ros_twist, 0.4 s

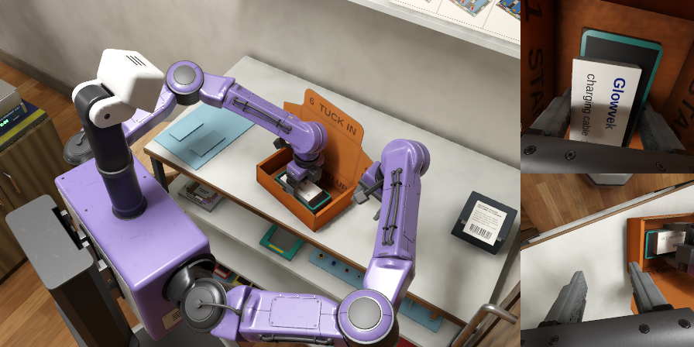R 514 -245 178, -2 24 -97, -15 96 24, 56. L 520 -28 18, 0 0 -100, 100 3 0, 78. Base. Camera -122 -623 1131, 40 49 -77, 77 -63 0

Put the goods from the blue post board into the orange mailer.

right_twist: {linear: {x: 0.015, y: 0.050, z: 0.043}, angular: {x: -0.07, y: -0.13, z: 0.70}}
right_gripper: {position: 0.056}
left_twist: {linear: {x: -0.003, y: -0.001, z: 0.027}, angular: {x: 0.00, y: 0.00, z: 0.00}}
left_gripper: {position: 0.090}
cmd_vel: {linear: {x: 0.000, y: 0.000}, angular: {z: 0.000}}
